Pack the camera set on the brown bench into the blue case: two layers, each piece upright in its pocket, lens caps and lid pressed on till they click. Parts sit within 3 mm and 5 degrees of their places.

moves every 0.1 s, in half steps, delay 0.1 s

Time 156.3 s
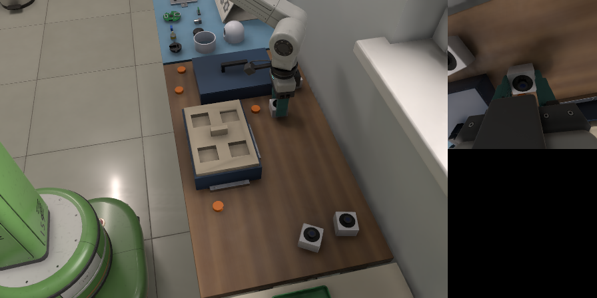C552 R532701450500600500512500401045e467603483

R494472497
R480450490
R459434480500498500500
R440428471500496500500
R427432464499494501500e455472529
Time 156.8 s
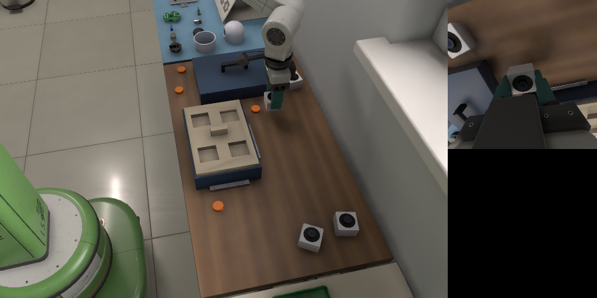C552 R526690447501600501513500401045e464598487

R414448458499494501500e452480524
R408464453e451490515
R413480457501496501500
R424490462
R443506471499496501500
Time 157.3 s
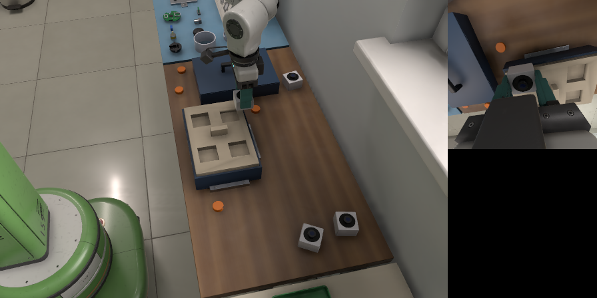C552 R504679436500600501517501402045e451594492

R464518481
R480522490
R493516496
R499508499
hold
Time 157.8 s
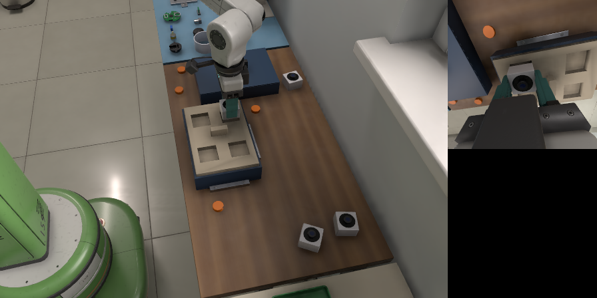C552 R497683432500600500519500402045e446597491

hold
hold
R499506501
R499514501501498501500
R500514500
R501512499500500500500
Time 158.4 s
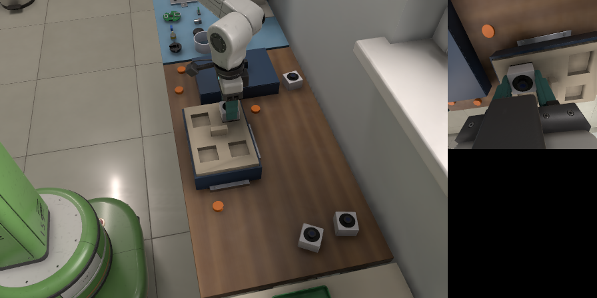C552 R497685432499600501519501402045e446598491

R500512500
R499514501
R500512500
R500508500
hold
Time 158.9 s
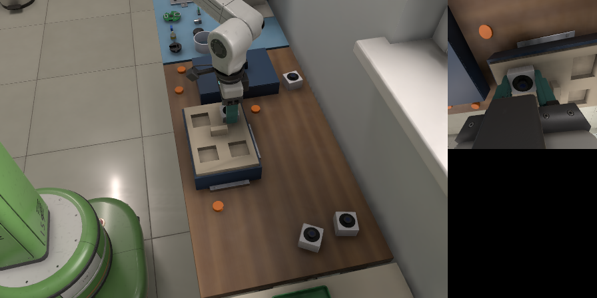C552 R497689432500600500519500402045e446600490

hold
R499502499500500500510
R499502499500500500505
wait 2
R500500500
hold
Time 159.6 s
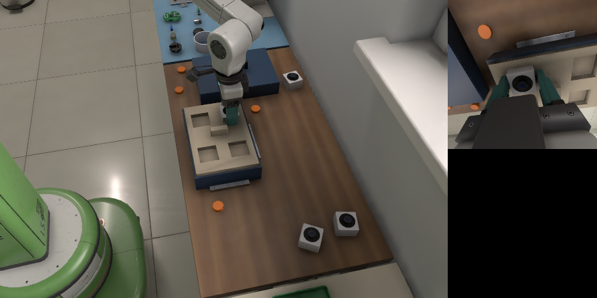C552 R497689432500600500519500402054e446600490

hold
hold
R500492500
R500480500
R501466496500502500500
R504452490500504500500
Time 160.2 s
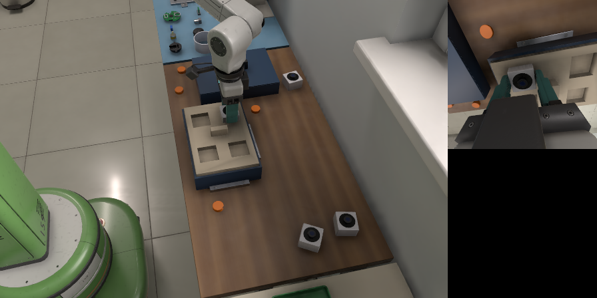C552 R497686432500600500519500402050e446599490

R514452472500508500500
R528470447500512500500
R541490424500514500510
R548500411500516500500e594538452
R549506404500516500500e599538441
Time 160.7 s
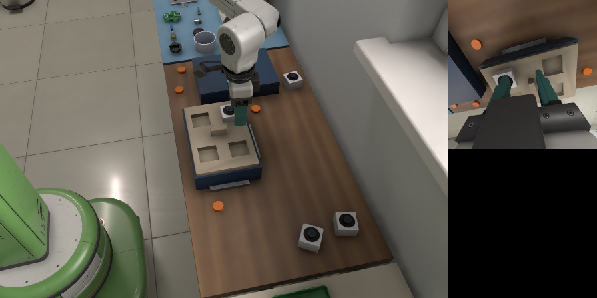C552 R504679419500600500509500400050e456600488

R550510402500516500500
R550514402500516500500
R550514402500516500500
R550516402499518499500
R550516402499518499500
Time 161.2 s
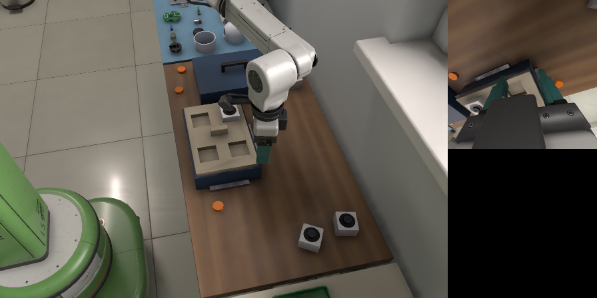C552 R517682394499600501494500400060e480610469

R551516404500516497500e572514414
R551516404500516497500e569506411
R551516404499516499500e562502407
R551514404499518499500e556498405
R549514410499516499500e549494410
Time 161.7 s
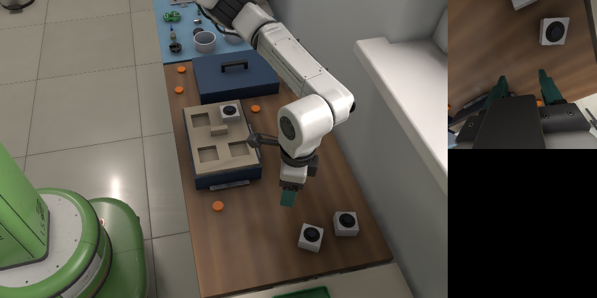C552 R531686368499600501479500402060e498614446

R542512420499514499500e541492418
R536514436499512499500e529492432
R529518453500510497500e520494448
R521518471500508497500
R512514484
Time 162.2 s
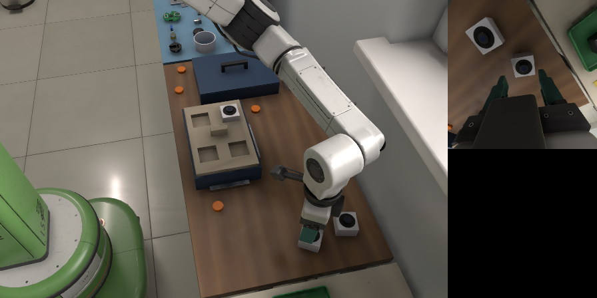C552 R540691350499600501468501405060e508612425

R505508494499502499500
R501504499
hold
hold
R501512501
R503526503
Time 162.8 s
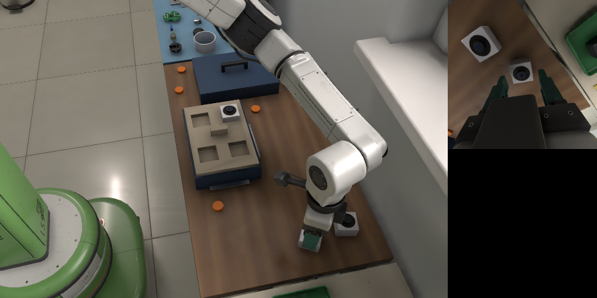C552 R541693348500600500466500406060e508612422

R503532503
R501532501
R500526500
R499516499
R500506500
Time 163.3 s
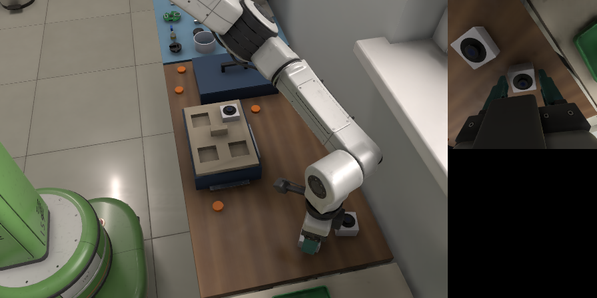C552 R541700349500600500466500406060e507615419

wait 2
R500500500500500500460
R500500500500500500460
R500498500500500500460
R500498500
hold
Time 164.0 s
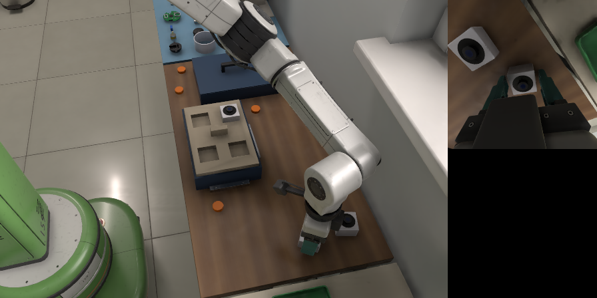C552 R541701349500600500466500406059e506615419

R500500500500500500460
R500500500500500500460
R500500500500500500490
R500500500500500500490
R500500500500500500490
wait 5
R499486501500498500500
R495472506500496500500
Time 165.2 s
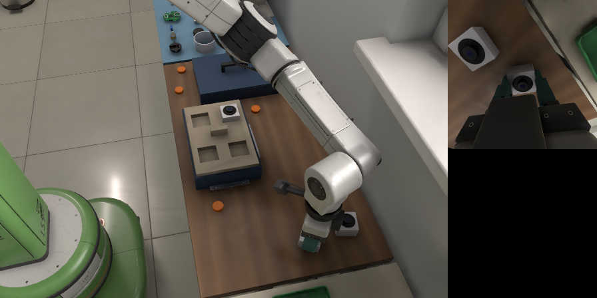C552 R541701349500600500466500406045e506615419

R484458524500490500500e497494543
R468452544500484500500e487498566
R454454566500480500500e471504587
R442460580500478500500e456508594
R437462586500478503500e447508598
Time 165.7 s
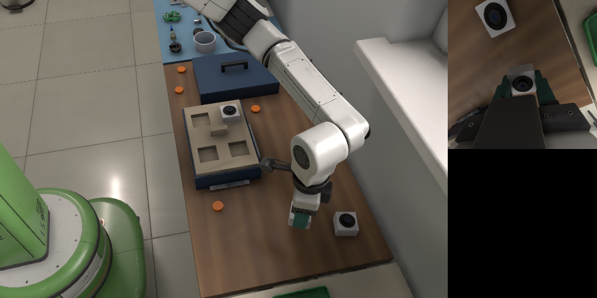C552 R534690360501600500478500402045e503615433

R435462587500478503500e443504594
R435464590501478501500e440498591
R437468591501478501500e434492589
R434478591501476501500e427488585
R434486591501476501500e424484582
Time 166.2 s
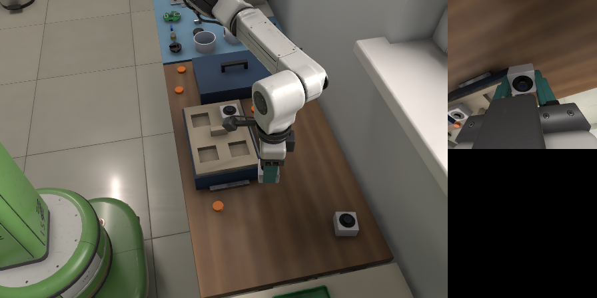C552 R517681383501600500499500400045e487615458

R439490585500480503500
R447496574500482503500
R459508555501484501500
R472520537501486501500
R485522519
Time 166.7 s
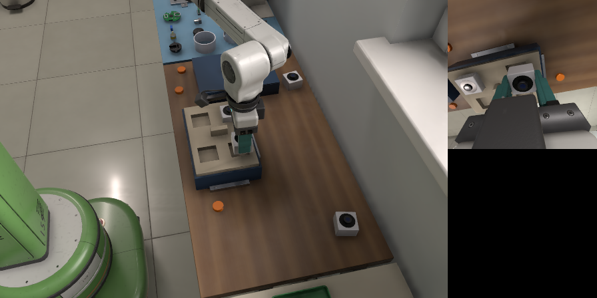C552 R504681402500600500516500401045e469611476

R496516507500496500500
R499508501
R500502500
R500500500
hold
R500500500
R500504500
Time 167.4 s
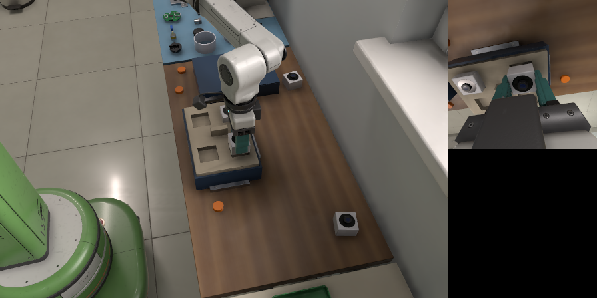C552 R503684404500600500519500402045e465611477

R500510500
R501512499
R501512499
R500512500
R499514501
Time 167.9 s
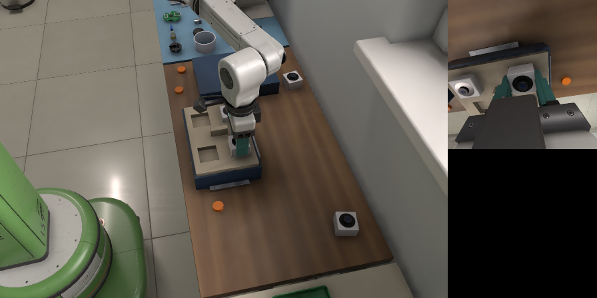C552 R503687404500600500519500402045e465612476

R500512500
R500508500
R500504500
hold
hold
R500502500499502501510
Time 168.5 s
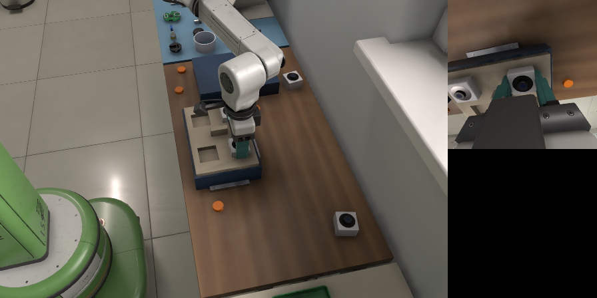C552 R503689404500600500519500402045e465613475

R500502500500502500505
R500502500500500500500
hold
hold
hold
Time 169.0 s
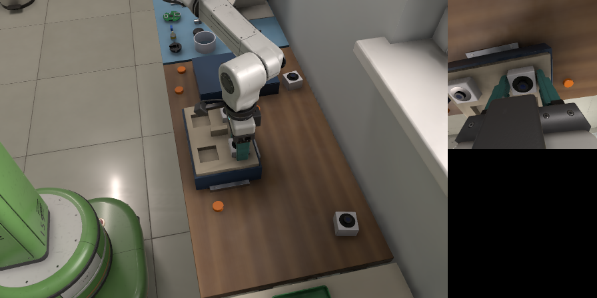C552 R503689404499600500519500402050e465613475

R500492500
R500480500
R503464505
R506448511500498500500
R516452530
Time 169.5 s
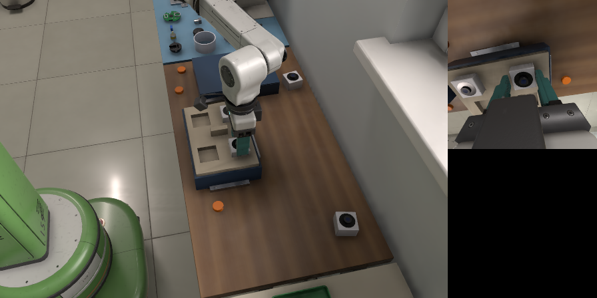C552 R503684405499600500519500402050e465611477

R531472555500496500500
R545492578500494500510
R553502591500494500500
R555508595500494500500
R555512598500494500500
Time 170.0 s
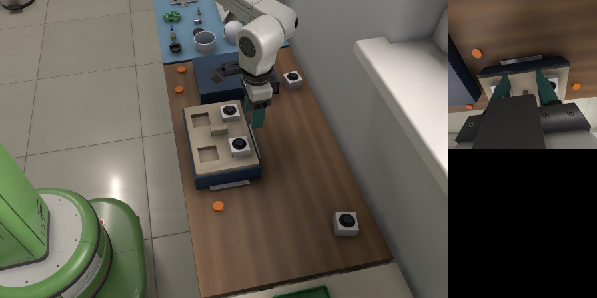C552 R514679422499600500523500403053e462604484

R555516598500494500500e495474517
R556516596501494499500e502478513
R556516596501494499500e505484510
R555516598500494500500e509490505
R555516598500494500500e513492501
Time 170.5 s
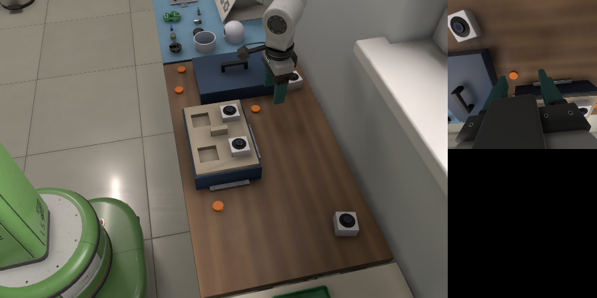C552 R529683448499600500528500404060e461598488

R556516596501494499500e520494496
R553514591501494499500e524496494
R547514582501494499500e528498493
R538518566501494499500e525502490
R528522547e522506487
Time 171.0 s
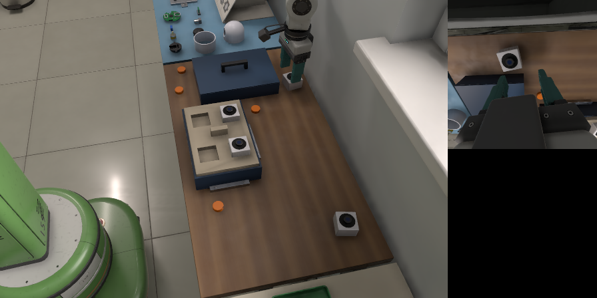C552 R542688472499600500534500406060e467596487

R516524527500498500500e516508488
R506520514500498500500
R503512505
R501504501
R500500500501500499500
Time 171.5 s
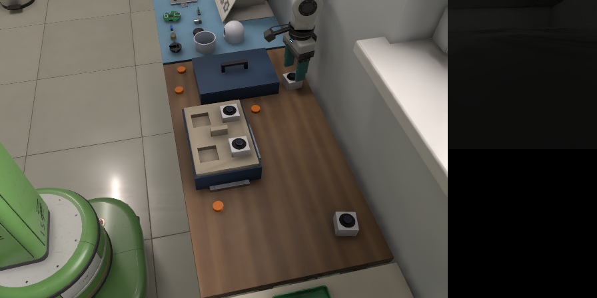C552 R546692478499600500535500406060e471598484

hold
hold
R500512500
R499526501
R497534500
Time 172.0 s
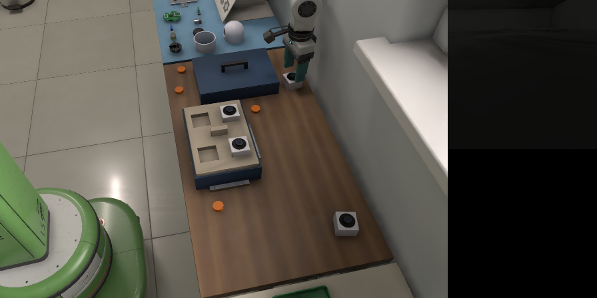C552 R546694478500600500535500406060e471599484

R499532499
R500524500
R500516500
hold
hold
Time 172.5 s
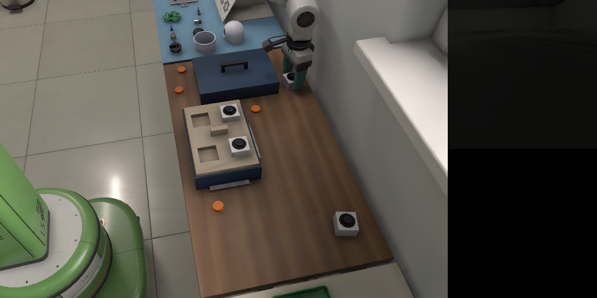C552 R545701478500600500535500406060e473603481

R500500500500498500460
R500500500500498500460
R500498500500500500460
R500498500
hold
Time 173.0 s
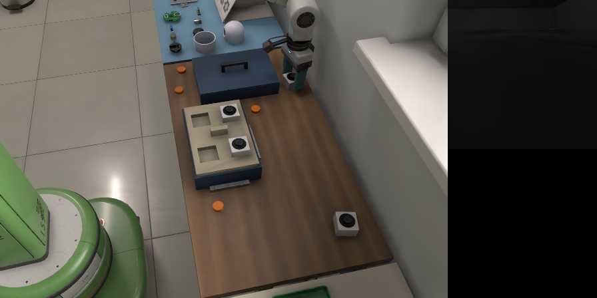C552 R545701478500600500536500407059e473603480

R499500499500500500460
R499500499500500500460
R500500500500500500490
R500500500500500500490
R500500500500500500490
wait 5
R500486500
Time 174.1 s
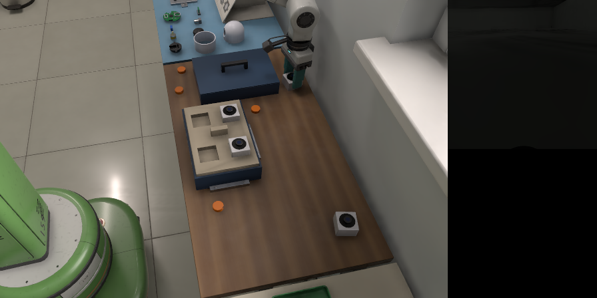C552 R545701478500600500536500407045e473603480

R500470500
R500446500e489470525
R496430496e483462531
R484430488500502500500e473466533
R468446476500504500500e463476529
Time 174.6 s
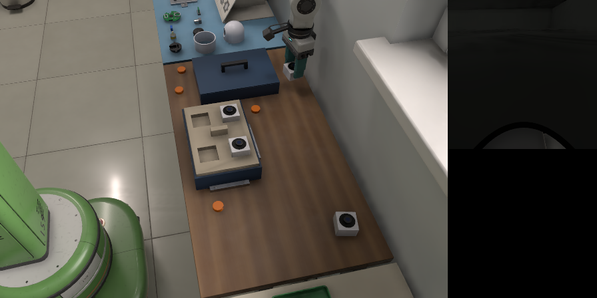C552 R545689477500600500536500407045e470597485

R445462459499506501500e450486525
R426472447499506501500e439492520
R416480438499506501500e436496518
R414480437500506500500e437494516
R413480435500506500500e441494512
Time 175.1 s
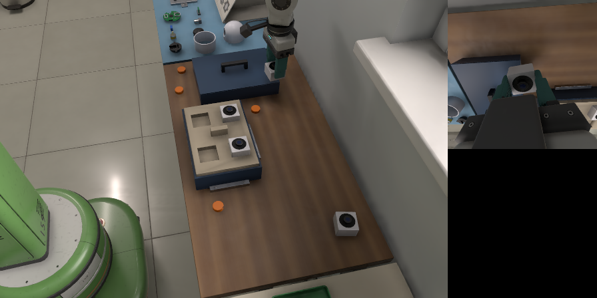C552 R528680465500600500531500405045e456594492

R413480435499506501500e444494509
R413480435499506501500e449496506
R413482435499506501500e451498504
R413486435500506503500e453502501
R413492435500506503500e459504498
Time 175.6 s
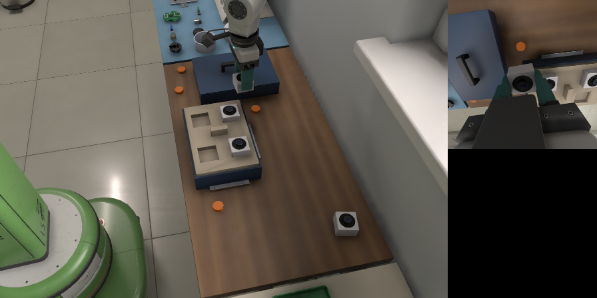C552 R504675448501600500526500403045e441592494

R411496434500506500500e459506495
R414500437500506500500
R425512446500506500500
R438524455499504501500
R460532470499504501500
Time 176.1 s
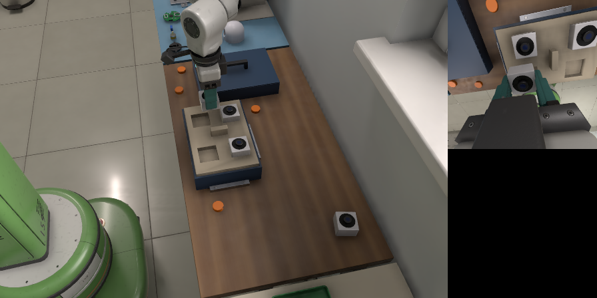C552 R483676432501600500520500402045e430595492

R478534483
R491528492
R497518497
R500508500
R500502500
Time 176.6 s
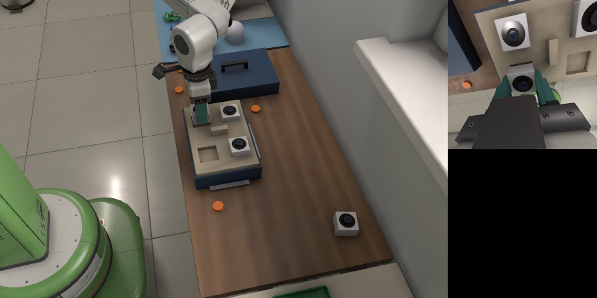C552 R478684429500600500519500402045e428598490

hold
hold
R500504500
R499510499
R499512499
R500512500
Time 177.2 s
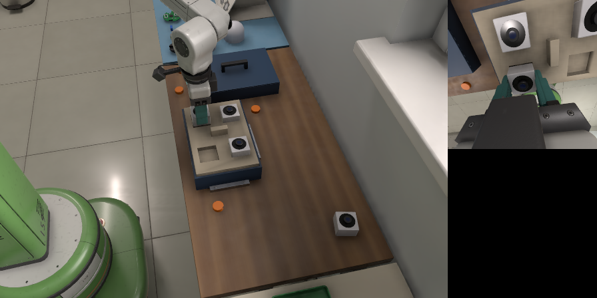C552 R478685429500600500519500402045e428599490

R500514500
R500514500
R500512500
R500508500
hold
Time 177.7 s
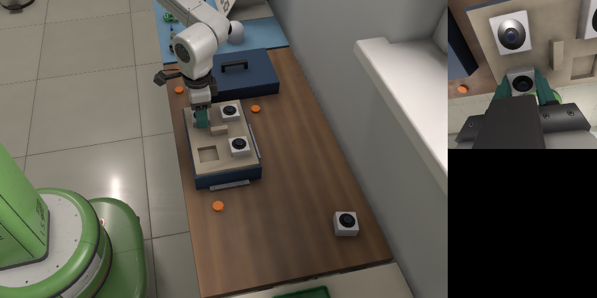C552 R478689429500600500519500402045e429600489

hold
R500502500500502500510
R500502500500502500505
hold
hold
hold
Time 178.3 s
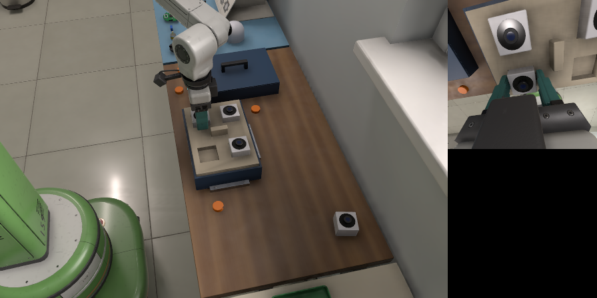C552 R478689429500600500518500402055e429601489

hold
R500492500
R500478500
R504462496
R510450492
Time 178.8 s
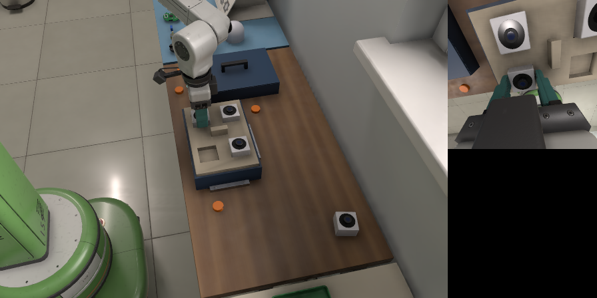C552 R478686429500600500518500402050e429600489

R526454477500502500500
R549472458501504499500
R568490440501506499510
R580498429500506497500
R584500427500506497500
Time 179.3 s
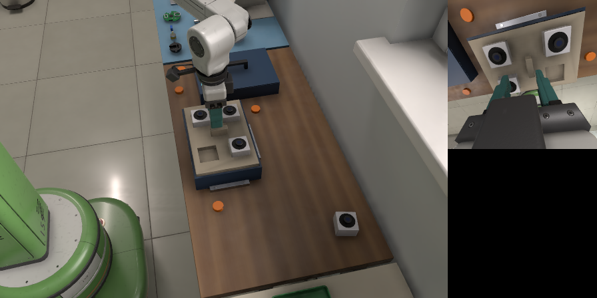C552 R490678419501600501515500401050e440605487

R585500426501506499500
R585500426501506499500
R587500424500506497500
R587502427500506497500
R587510427500506497500
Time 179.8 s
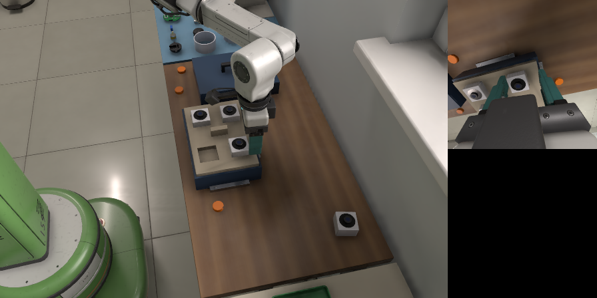C552 R513678399502600501509500400060e464618470

R587516427500506497500
R587518427498506496500e575506428
R587518427500506492500
R587520430502506483500
R587520427503506479500
